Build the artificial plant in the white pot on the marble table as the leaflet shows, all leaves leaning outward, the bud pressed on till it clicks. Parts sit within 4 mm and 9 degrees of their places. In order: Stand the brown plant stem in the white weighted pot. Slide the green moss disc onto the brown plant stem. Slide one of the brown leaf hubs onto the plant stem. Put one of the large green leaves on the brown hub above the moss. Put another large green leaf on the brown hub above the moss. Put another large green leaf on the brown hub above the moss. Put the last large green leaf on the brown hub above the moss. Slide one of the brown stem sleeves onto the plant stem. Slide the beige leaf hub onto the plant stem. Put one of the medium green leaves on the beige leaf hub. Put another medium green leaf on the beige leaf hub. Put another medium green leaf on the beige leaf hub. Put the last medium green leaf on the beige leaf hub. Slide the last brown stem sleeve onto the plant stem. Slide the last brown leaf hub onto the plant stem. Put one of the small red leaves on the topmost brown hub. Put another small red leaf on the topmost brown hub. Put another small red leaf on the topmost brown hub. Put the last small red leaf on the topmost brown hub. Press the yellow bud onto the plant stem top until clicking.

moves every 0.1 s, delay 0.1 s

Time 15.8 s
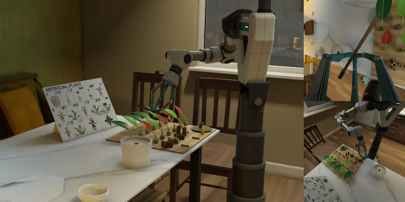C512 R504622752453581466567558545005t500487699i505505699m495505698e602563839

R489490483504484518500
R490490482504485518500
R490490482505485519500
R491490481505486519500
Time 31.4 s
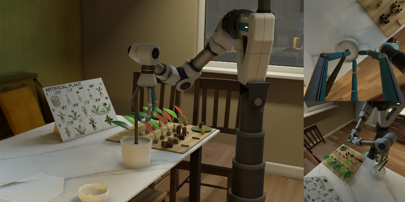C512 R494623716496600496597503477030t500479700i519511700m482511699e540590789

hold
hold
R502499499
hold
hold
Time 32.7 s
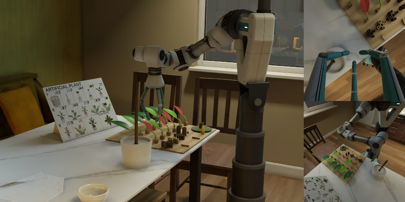C512 R506627736501600504599500489037t500475700i522513700m479512699e539569812

R538511554505481495500e539470546
R537510554505481495500
R537510555505481495500
R537510555504481495500
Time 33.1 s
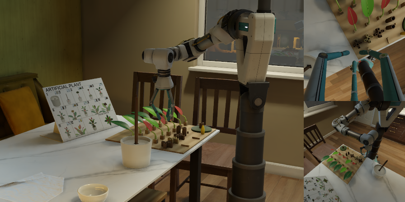C512 R521632758505599510599493515037t500475700i522513700m479512699e554557831

R537510555504482495500
R537510555504482494500
R537510554504481494500
R537510555504481493500
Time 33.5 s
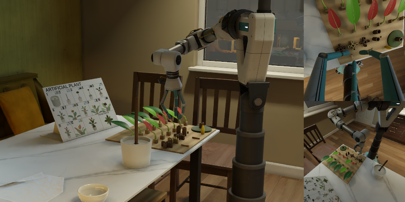C512 R533636778508598516593486535037t500475700i522513700m479512699e568542841

R538510554504481493500
R538510555504481493500
R537511555504480493500
R536511555503480492500
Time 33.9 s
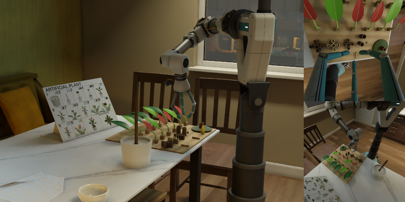C512 R544639795511597522582478552037t500475700i522513700m479512699e576530845

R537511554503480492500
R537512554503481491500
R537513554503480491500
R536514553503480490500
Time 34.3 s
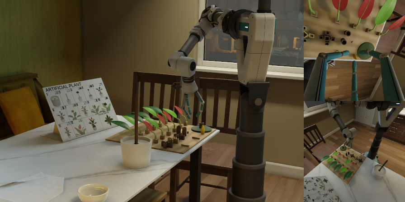C512 R557643814515595529566469569037t500475700i522513700m479512699e583515847

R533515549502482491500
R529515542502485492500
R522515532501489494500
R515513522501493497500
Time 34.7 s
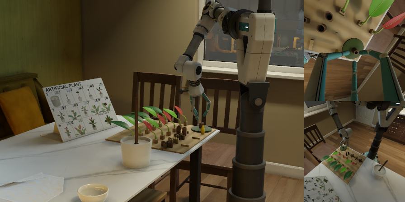C512 R567649831518592534546461580037t500475700i522513700m479512699e585508846

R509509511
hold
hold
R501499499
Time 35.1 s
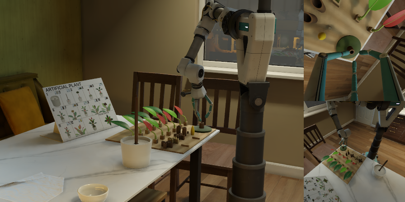C512 R570652836518592536542460581037t500475700i522513700m479512699e584508846

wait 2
R501506498501500499500
R501513497
R501519497
R501520498
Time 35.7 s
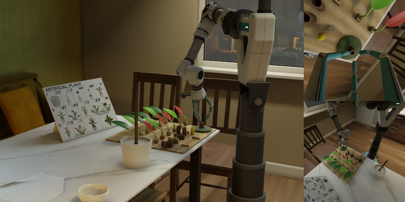C512 R570655836519591536542459581037t500475700i522513700m479512699e583512847

R501518499
R501516498
R501510499
hold
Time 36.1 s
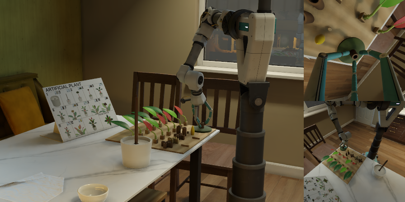C512 R570661836519591536542459581037t500475700i522513700m479512699e582517847

hold
Rt500503500i497498500m502499500
Rt500505500i495497500m504498500
Rt500505500
Rt500505500i495497500m504498500
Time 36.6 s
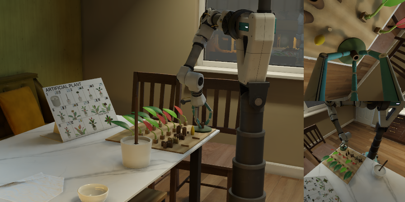C512 R570662835519591536542459581030t500479700i518511700m481511699e582518847

Rt500505500i495497500m504498500
Rt500505500i495497500m504498500
Rt500502499i497498499m503498499
Rt500506498i492495497m508495497
Rt500507497i490494496m510494496
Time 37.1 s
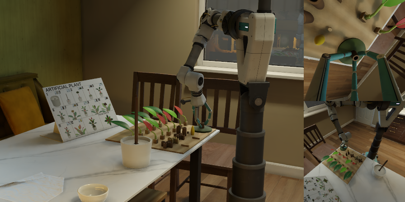C512 R570662835519591536542459581024t500482700i516509700m484510700e582518847

R501496499m509495497
R501492499
R500487499
R500482499
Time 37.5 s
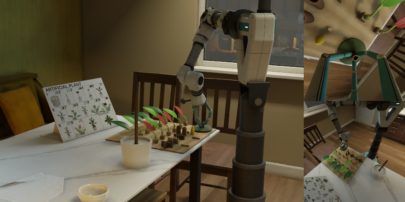C512 R570660836519591536542459581022t500484699i515508700m484509699e582518847

R501480499
R501481499
R501487499
Rt500505499i491497497m509495497
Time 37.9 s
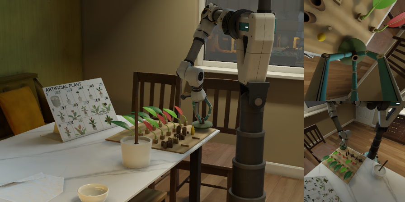C512 R570655835519591536542459581021t500484699i515508699m484509699e583512847

hold
hold
R500489498
R499479496
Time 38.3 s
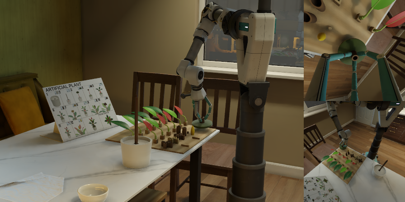C512 R570653836519591536542459581021t500484699i514508699m484509699e584510847

R495465490500499500500
R491456484500498500500
R485450475499496500500
R480449467498495500500
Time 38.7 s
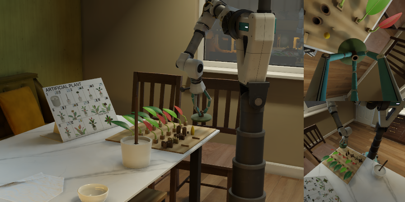C512 R568642832518591537541459582021t500484699i514508699m484509699e585503846

R476451460498494500500
R472454456498494500500
R471458453498494500500
R469461452498494500500
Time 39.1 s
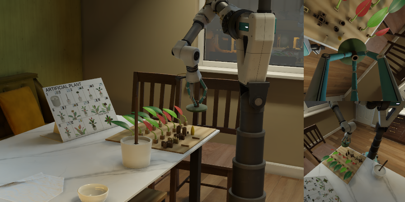C512 R558624817515592535534461586021t500484699i514508699m484509699e587498845

R468464450498494500500
R467465449498494500500i491498497
R467467448498494500500
R468469449499494500500
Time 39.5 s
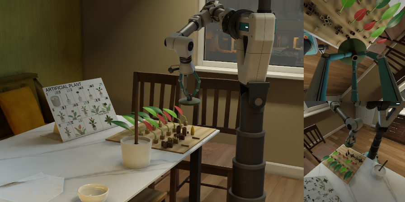C512 R548614802513593534529464589021t500484699i514508699m484509699e583509846

R471474455499495500500
R476479462500496500500
R480483467500497501500e465541484
R482485469500497501500e464519485
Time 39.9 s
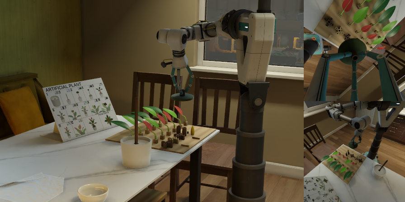C512 R537605787511594533523465591021t500484699i514509699m484509699e567539842

R483486470500497501500e462499486
R483486472500497500500e463488487
R484487473499497500500t500502499i495498498m507497497e467485487
R481485470499496500500e464485484
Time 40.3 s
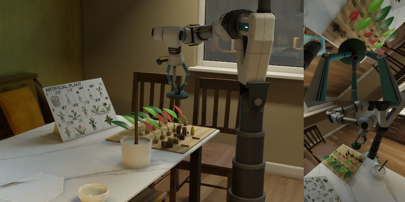C512 R531601777509594533520465592022t500484699i514509699m484509699e553539836

R476482461499495500500m508497497e455485477
R470479452499495501500e446482466
R466477446499494501500e444476461
R465477444498494501500e449469460
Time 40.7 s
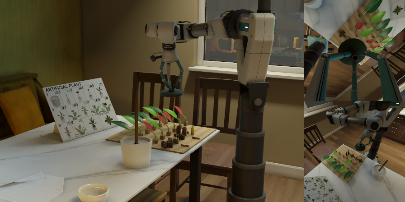C512 R521595762507594533515467593022t500483699i515509699m484509699e534534824

R465477444498494501500e454462458
R465478445498494501500e459456456
R465480444499494501500
R465481444499494501500e469450453
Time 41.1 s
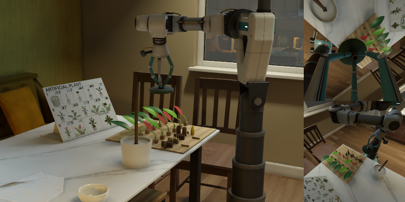C512 R510588746504595532509468594022t500483699i515509699m484509699e521524812

R465482444498494501500e474448449
R464481445498493501500e479451450
R464484444498493501500t500504499i493498498m509495497e481471450
R465486445498494501500t500503500i494499499m508496498e484476449
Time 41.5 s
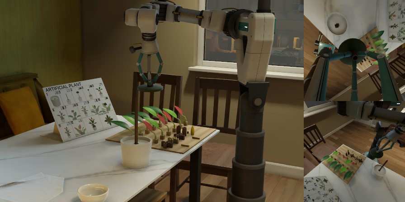C512 R496582724502595531501469595022t500483699i515509699m485509699e509505789

R467488449499495501500e487480452
R472491455499496502500
R479496464499497502500m507496498
R486502476499498501500
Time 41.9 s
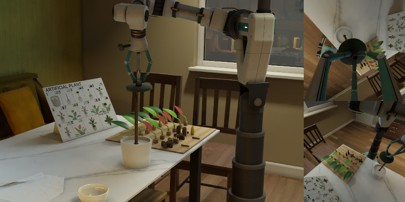C512 R485579708499595530496470595022t500483700i515509699m485509699e505500773

R494508490
R501511500
R504510504
R504505503500499501500
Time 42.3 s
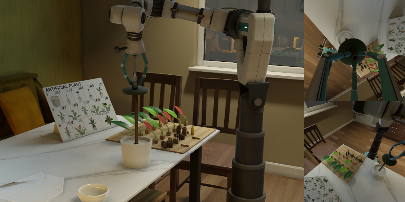C512 R484582706499596529496471595022t500483700i515509699m485509699e504501771

hold
hold
hold
R502499500499501500500
R503500502496501502500
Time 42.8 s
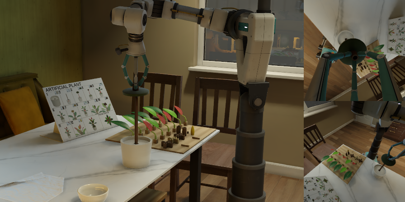C512 R484583707498596529495471595022t500483700i515509699m485509699e504502772

R504502503494501502500i495497498m507497498
R504504503495500502500
R503505501
R502506499
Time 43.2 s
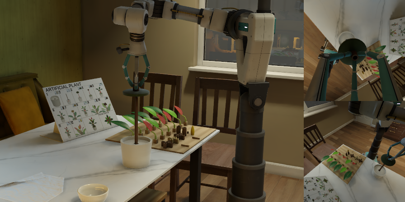C512 R485584708496597524496476597022t500483700i515508699m485509699e505503777

R501506498
R502506498
R502506499
R502506499
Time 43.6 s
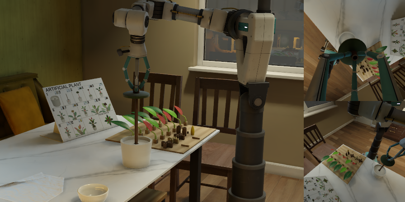C512 R485587708496597524496476597022t500483700i515508699m485509699e505504777

R501506499
R501505499
R501504499
hold
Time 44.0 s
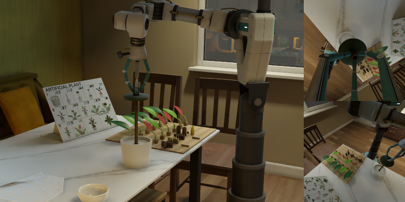C512 R485589708496597524496476597022t500483700i515508699m485509699e505505776

hold
hold
R502509499
R501519499t500504499i494499499m506496498
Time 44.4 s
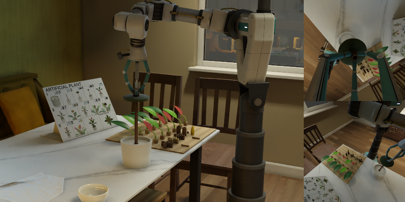C512 R485590708496597524496476597022t500483700i515508699m485509699e505506776

R501530499
R501534499
R502536499
R502536499499500501500e498516498
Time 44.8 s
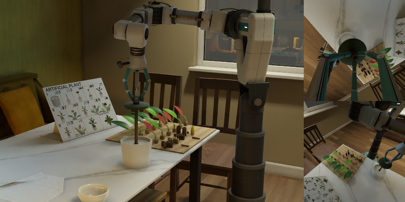C512 R485600708497597524496476597022t500483700i515509700m485509699e504510776

R501536499e498517497
R501537499
R501537499
R502537500
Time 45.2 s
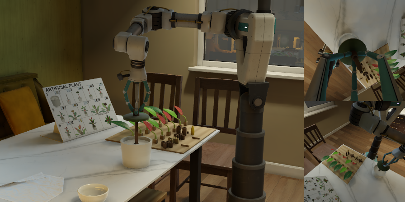C512 R485614708496597523496477597022t500483700i515509700m485509699e503518774

R501537499
R501536499
R501532499
R501525499
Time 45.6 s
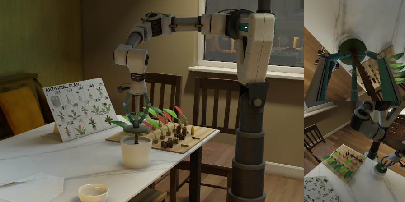C512 R485627708496597523496477597022t500483700i515509700m485509699e502525772

R501519499
R501514499t500504498i495497498m506497498
R501513499
R501512499
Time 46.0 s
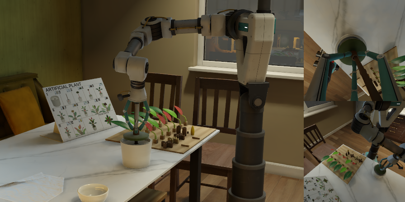C512 R485633708496597523496477597022t500484699i515509700m485509699e502528771

R501512499
R502512499
R502512499
R501512500
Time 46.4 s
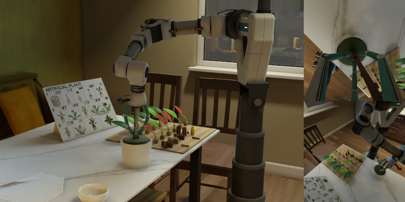C512 R485637708496597523496477597022t500484699i515509700m485509699e502530771

R501508500
hold
R501500499
Ri493497498m507495498
Rt500504499i492497497m508495497
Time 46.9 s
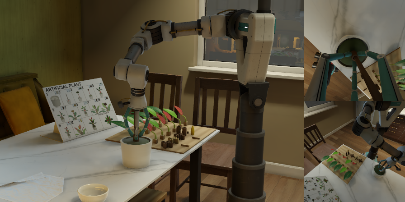C512 R485640708496597523496476597021t500484699i515509699m485509699e503532770

Rt500505499i491497497m509494497
Rt500502500i496498499m504497499
Rt500499500i501500500m500500501
Rm499501500
Rt500498500i502501500m499501500
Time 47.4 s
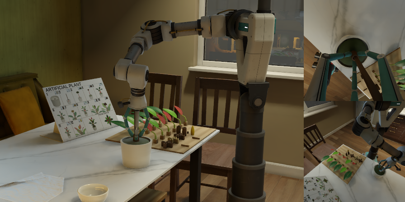C512 R485640708496597523496477597023t500483699i516509699m484510700e503532770

Rt500498500i502501500m498501499
Rt500497500i502501500m498501500
Ri503501500
Rt500498500i502501500m499500500
R501497500500500500500t500498500m499500500
R501493502501500501500m499500500
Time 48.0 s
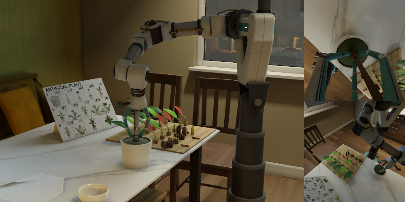C512 R485640708496597523496477597030t500479699i519511699m482511699e503532770

R502489502
R502487501
R502486500
R501486500499500500500
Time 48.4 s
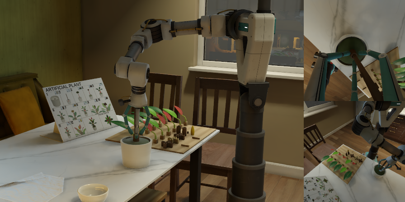C512 R485637708495597524497476597032t500478699i519511699m481511699e503531771

R501489499
R501492497498500499500
R502495494499500499500
R502497490501501500500
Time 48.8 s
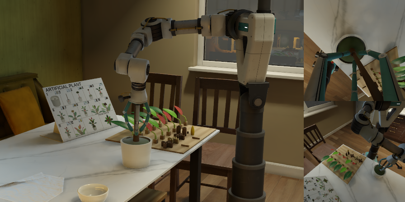C512 R485634708495597523496477597032t500478699i519511699m481511699e503529772

R503495489
R502491489
R502485492
R501478495
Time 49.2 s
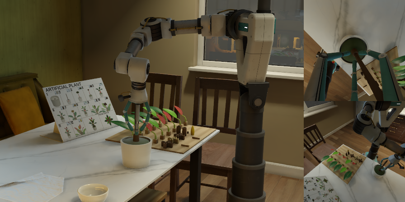C512 R485631705495597524497476597032t500478699i519511699m481511699e502528769

R501472496
R501467496499499500500e500480503
R501465496
R501462496
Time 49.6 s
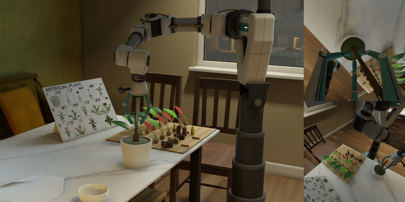C512 R485621703495597523497477597032t500478699i519511699m481511699e502522770

R502460495
R501458494
R502456494
R501454495
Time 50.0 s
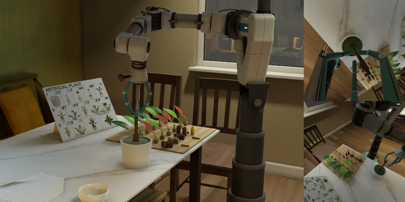C512 R485609702495597523496477597032t500478699i519511699m481511699e502516770

R502454496t500493500i506503500m494503500
R501455497t500488500i510506500m489506500
R504463502501501500500
R508474510
